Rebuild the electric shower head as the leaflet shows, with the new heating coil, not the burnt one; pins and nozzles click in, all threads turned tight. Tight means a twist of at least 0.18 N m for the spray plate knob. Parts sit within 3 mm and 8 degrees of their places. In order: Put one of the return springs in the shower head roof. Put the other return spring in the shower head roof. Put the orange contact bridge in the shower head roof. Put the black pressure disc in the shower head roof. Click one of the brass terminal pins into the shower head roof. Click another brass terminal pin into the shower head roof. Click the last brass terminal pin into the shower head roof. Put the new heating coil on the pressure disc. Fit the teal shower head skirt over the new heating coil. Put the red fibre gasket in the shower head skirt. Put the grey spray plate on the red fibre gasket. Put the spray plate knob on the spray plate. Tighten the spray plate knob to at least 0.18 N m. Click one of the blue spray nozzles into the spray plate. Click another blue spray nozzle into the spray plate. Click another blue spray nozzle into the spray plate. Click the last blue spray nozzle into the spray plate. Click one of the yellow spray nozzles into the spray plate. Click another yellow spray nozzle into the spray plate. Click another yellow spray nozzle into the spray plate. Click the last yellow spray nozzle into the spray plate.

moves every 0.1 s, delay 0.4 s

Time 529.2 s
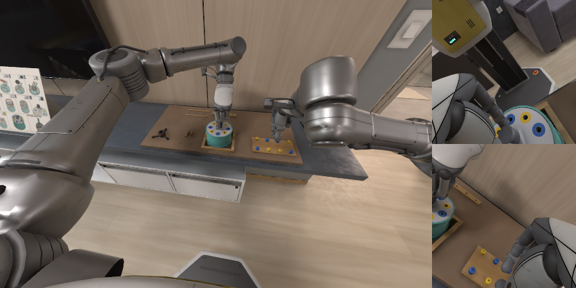C546 R548578338500600500514500599003t517537622i518565624m507547580r489543571e627557298 L503590370501600502506498600011t515469634i517432636m507451567r489453560e441534341 E509545

L499498500500441499500t500503500i500498500
L499498500500440498500t499505500i500494499m500501504r500502504e448484485
L500499499500441498500t500503500i500494499m500501506r500501505
L499498499500442498500t500501500i500497499m499500506r500501506e461469479
L500498499500445498500m499500507r500501506
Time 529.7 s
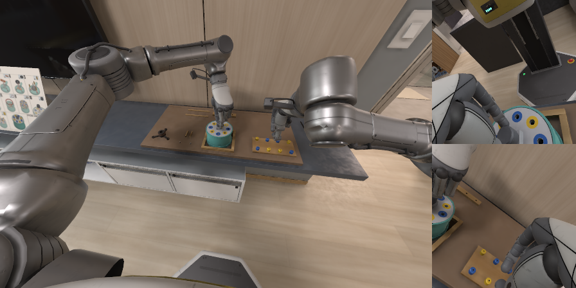C546 R548578338500600500514500599003t517537622i518565624m507547580r489543571e627557298 L503591370498600503446497584015t515471634i517429636m507451567r489453560e424531338 E509545

L500498499501453498500i500501500m499500506r500501505
L501499498501462498500m500501504r500501504e499460483
L501499499501467499500m500500502e514454484
L500498499501469499500m500500502
L500499497500469499500e503488495
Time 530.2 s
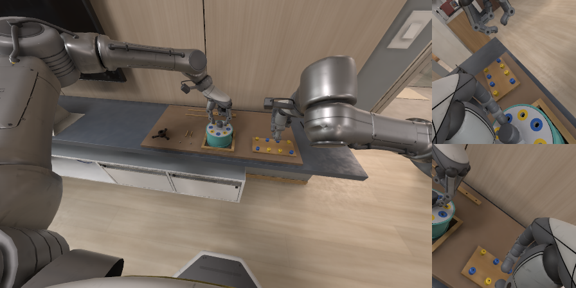C546 R548578338500600500514500599003t517537622i518565624m507547580r489543571e627558298 L503591370496600500400496508021t514474634i517424635m507452575r489455567e409518330 E509545

L499500496500469499500e488519505
L498500499500468499500e486531510
L499499500501462499500
L501499499501452500500
L501499498500444500500e534499513
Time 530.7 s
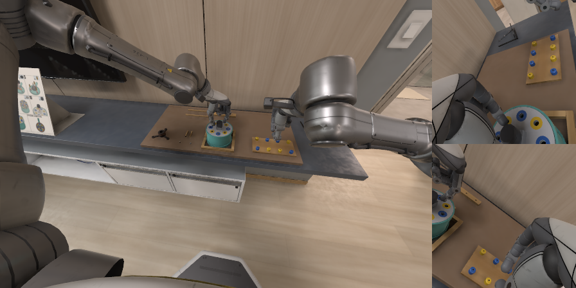C546 R548578339500600500514500599003t517537622i518565624m507547580r489543571e626558298 L503590370498600498417497445020t514474634i517424635m507453580r489456571e409503324 E509545

L501499499500442500500
L500499499500441501500e555489511
L500499499500441501500
L500499498500441501500e560493507
L500499497500442502500e560493503
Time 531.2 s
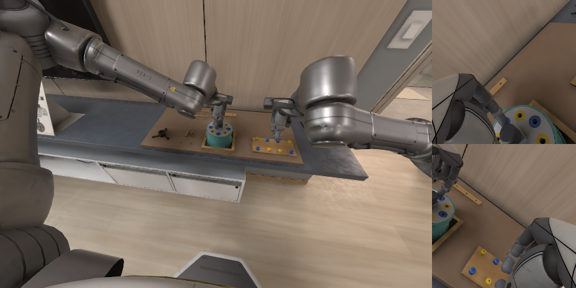C546 R548578339500600500514500599003t517537622i518565624m507547580r489543571e627557298 L503590370500600497472498404020t514474634i517424635m507453580r489456571e413508328 E509545

L500500497499456502500e547494500
L500499497499478502500
L499499498500494501500
hold
L499499499500500500500
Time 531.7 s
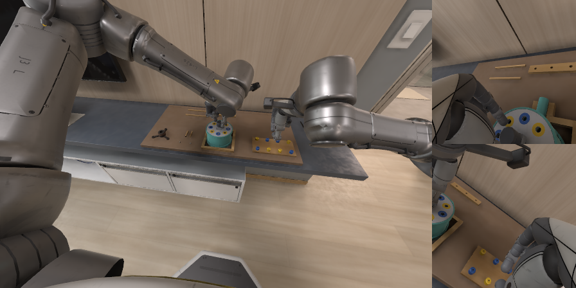C546 R548578339500600500514500599003t517537622i518565624m507547580r489543571e627557298 L503590370503600499574498433020t514474634i517424635m507453580r489456571e443503332 E509545

Li499499500
Lt501496500i500502500
Lt501495500i500504500
Li500504500
Lt500501500i500504500
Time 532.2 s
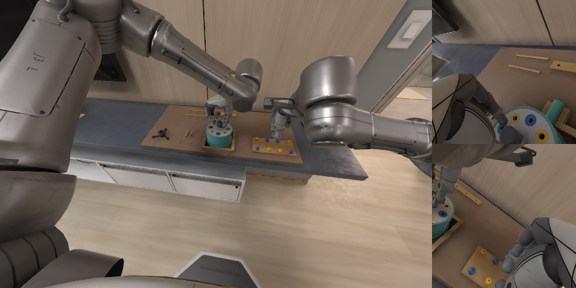C546 R548578338500600500514500599003t517537622i518565624m507547580r489543571e627557298 L503590370502600499581498442020t514474634i517424635m507453580r489456571e445503332 E509545

Lt500501500i500504500
Li500504500
L499500499500514500500i500504500
L499500500500536500500i500504500
L499499500500553500500t500497499i500502499e454502498
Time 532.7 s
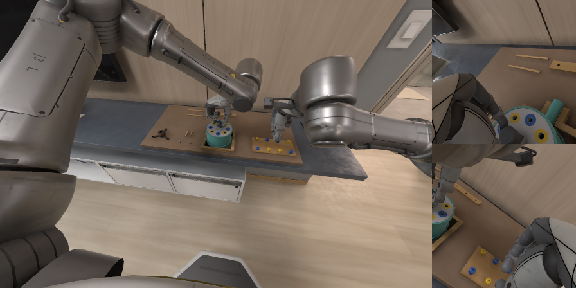C546 R548578339500600500514500599003t517537622i518565624m507547580r489543571e627557298 L503590370502600499581498441015t515471634i517427635m507453580r489456571e445503331 E509545

L499499499500559499500t501492498i501506498m500500498r500500499
L499500498500559499500t501487497i501510497m500500496r500500497e444510494
L499500499500559499500t501488497i502512496
L499499499500559499500t500489498m500500497r500500497e450512490
L499499499500559499500t500489498m500500497r500500497
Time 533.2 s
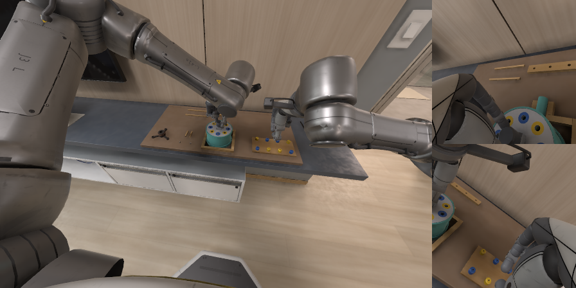C546 R548578338499600500514500599003t517537622i518565624m507547580r489543571e627557298 L503590370501600498550498413014t515472634i517432635m507453580r489456571e435503331 E509545

L499499498500553499500t500489498i501512497m500500497r500500497
L499499498500543499500t500490497i501512497m500500497r500499497e492490491
L499500499499536499500t500491498m500500497r500499497
L499499500499533499500t500491497m500500497r500499497
L499499500500531499500t500492498m500500497r500499497e509496502
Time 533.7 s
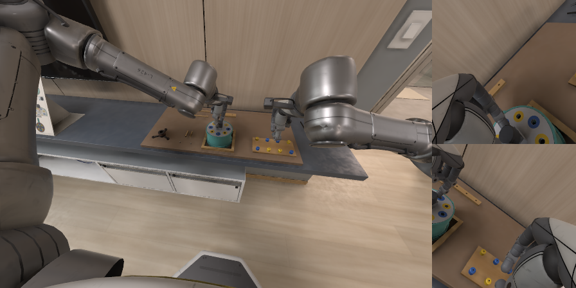C546 R548578339500600500514500599003t517537622i518565624m507547580r489543571e627558298 L504591370498600498450497413011t515469634i517432635m507453575r489456567e411507326 E509545

L499500499500530500500t500491498m500500497
L500500499500530500500t500491498i502514496m500499497r500499498
L499500499499534500500t500491497i502513496r500499499
L499499499499544500500t500490497e506547521
L499499498499553500500t500490497i502512496
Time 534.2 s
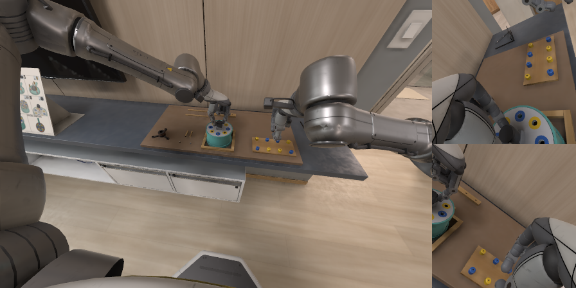C546 R548578339500600500514500599003t517537622i518565624m507547580r489543571e627557298 L503590370498600500405498467011t516468634i517431635m507452570r489455561e410503325 E509545

L499499498499558500500t499491498e535540524
L499500498499559500500t499491498
L499499498499559501500t499491498e555524519
L499500498499559501500t499491497i502513496
L499499498500559502500t499491497e559511510
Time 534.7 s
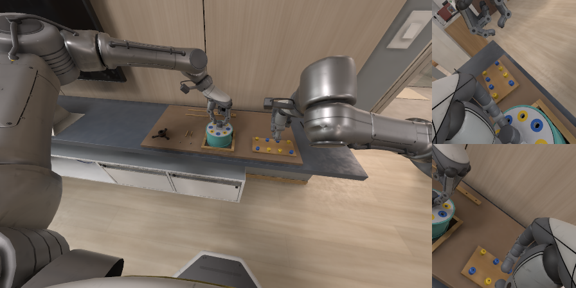C546 R548578339500600500514500599003t517537622i518565624m507547580r489543571e627557298 L504590370498600502409498540011t516468634i516431635m507452568r489453560e415525334 E509545

L498499498500552502500t499491497i502513496
L498499499500531502500t499490498
L498499499500512501500t499490498
Lt499490498
Lt499490498
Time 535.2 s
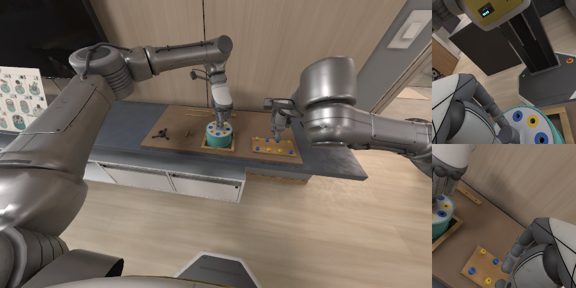C546 R548578338500600500514500599003t517537622i518565624m507547580r489543571e627557298 L504591369501600502488498599011t515469633i516431635m507452567r489453560e439533341 E509545

Lt499491498i502510498
Lt500497499i501504499
L499499499500496501500t500501500i500500499
L499499499500478500500i500500499e487498499
L499499500500457500500t500501500i500499500
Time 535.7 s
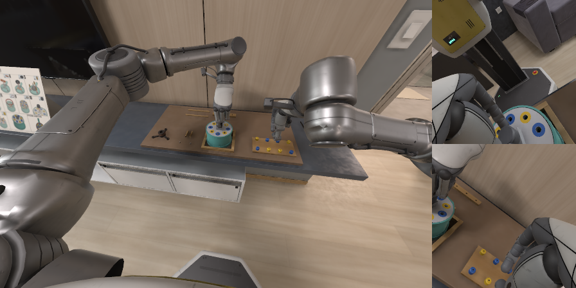C546 R548578338500600500514500599003t517537622i518565624m507547580r489543571e627557298 L503591370501600502507498600012t515469634i517432635m507452567r489453560e441533341 E509545

L498499500500445500500t500501500e456492494
L498499499500442499500t500503500i500498500
L499498499500440499500e448484486
L500499500500440499500
L500498500500441498500e460469479
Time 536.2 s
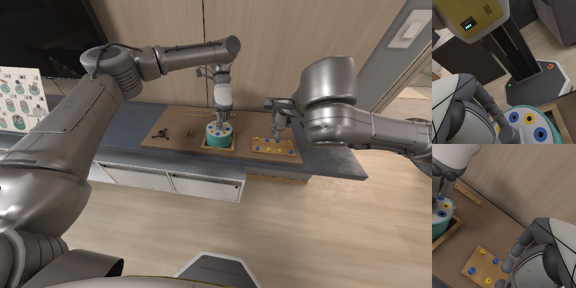C546 R548578338500600500514500599003t517537622i518565624m507547580r489543571e627557298 L503591370499600502468498595014t515471634i517429635m507452567r489453560e431531340 E509545

L500498499501442498500
L499498499501451498500
L500498498501461498500e501457482
L500499499501468499500m500500501r500501501
L500499499500470499500
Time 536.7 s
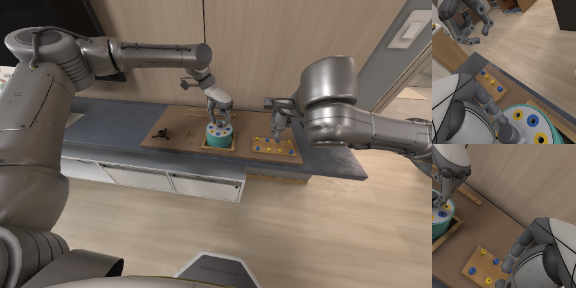C546 R548578338500600500514500599003t517537622i518565624m507547580r489543571e627557297 L503591370496600500405496531018t515473634i517427635m507452567r489453560e412522332 E509545

L500499497500471499500r500500501e511477491
L500499496500471499500m500501503r500501502e494505500
L500500497500471499500i500499500m500501506r500501506e485523507
L499499500501470499500m500500506
L500499500501461500500i500499500m500500502r500501505
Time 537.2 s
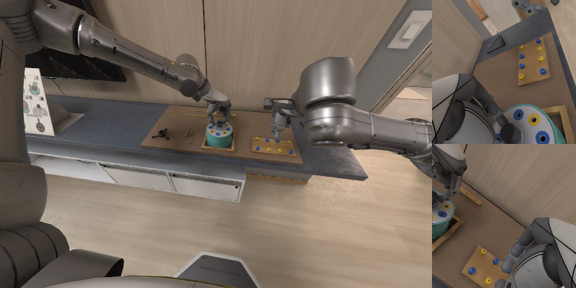C546 R548578339500600500514500599003t517537622i518565624m507547580r489543571e627558298 L503591371497600499407497463018t515473634i517427635m507452568r489454561e413499323 E509545

L500499499500450500500i500499500m500500502r500501504
L501499499500443500500m500500502e538496512
L501499499501441500500i500499501r500500502
L500499499501441501500m500500502r500500502e558488509
L500499498500441501500m500500502
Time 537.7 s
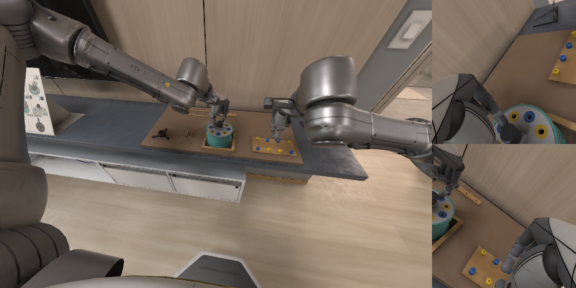C546 R548578339500600500514500599003t517537622i518565624m507547580r489543571e627557298 L503591370498600498442497419018t515473634i517426635m507452574r489456567e411504325 E509545

L499499498500441501500m500500502e560494504
L500499497499444501500m500500502
L500499497499462502500m500500502
Lm500500502
L499499498500497501500
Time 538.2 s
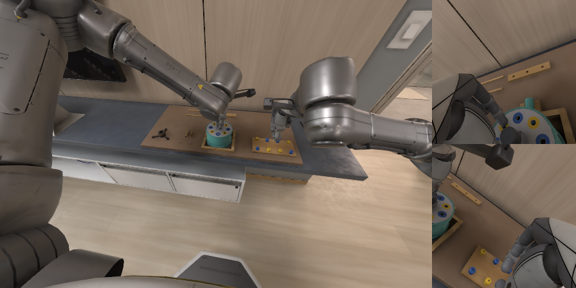C546 R548578339500600500514500599003t517537622i518565624m507547580r489543571e627558298 L503591370502600498539498408019t515474634i517424636m507453577r489456571e432501330 E509545

hold
hold
Lt500499500i499502500
L499500500500499500500t501496500i500506499
hold
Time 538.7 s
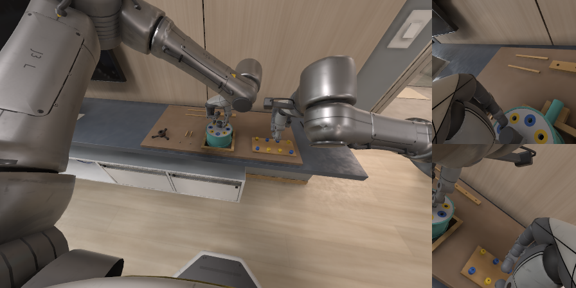C546 R548578338500600500514500599003t517537622i518565624m507547580r489543571e627557298 L503590370502600499581498441019t515474634i517424636m507453580r489456571e447500330 E509545

Lt501496500i500506500
Lt500501500
L499499499500504500500i500504500
L499499499500523500500t500497499i500502499
L499500499500545500500t501491499i501507498m500500499r500500498e463499499
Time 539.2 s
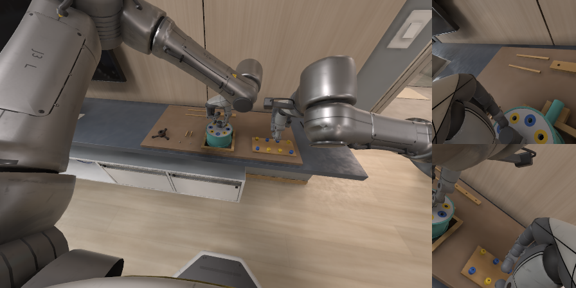C546 R548578339500600500514500599003t517537622i518565624m507547580r489543571e627557298 L503590370502600499581498442014t515471634i517430635m507453580r489456571e447501330 E509545

L499499499500556499500t501487497i502511496m500500496r500500497
L499499499500559499500t501487497i502513496r500500497
L499499499500559499500t501487497m500500497r500500497e443512494
L499499499500559499500t501488497m500500497r500500497
L499499498500559499500t501488497m500500497r500500497e453511490
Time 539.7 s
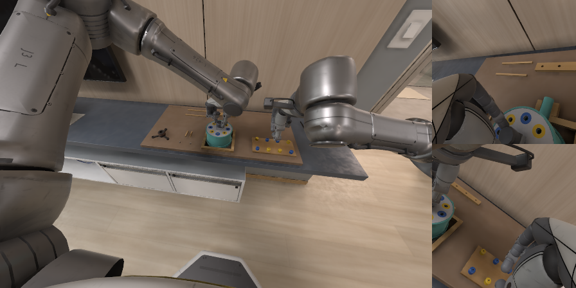C546 R548578338499600500514500599003t517537622i518565624m507547580r489543571e627558298 L503591370500600498551498414012t515470634i516432635m507453579r489456570e435500330 E509545

L499499498500557499500t501488497m500500497r500499497
L499499499500547499500t501488497m500500497r500499497
L499499499499537499500t500489497m500500497r500499497e499486492
L499499499499532499500t500489497m500500497r500499497
L499498500500530499500t500489497m500500497e511487497
